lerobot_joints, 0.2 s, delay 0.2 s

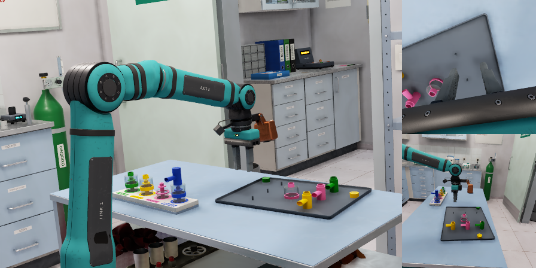R joints 2 4 101 0 75 3, 692 -26 107, 0 1 -100, 9 100 1, 40. Camera -708 -1081 530, 74 65 -17, 64 -76 -8
{"j1.pos": 2.5, "j2.pos": 4.0, "j3.pos": 100.8, "j4.pos": 0.3, "j5.pos": 75.0, "j6.pos": 2.6, "grip.pos": 37}

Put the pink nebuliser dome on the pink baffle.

{"j1.pos": 10.7, "j2.pos": 10.2, "j3.pos": 95.0, "j4.pos": 0.0, "j5.pos": 74.5, "j6.pos": -5.6, "grip.pos": 37}
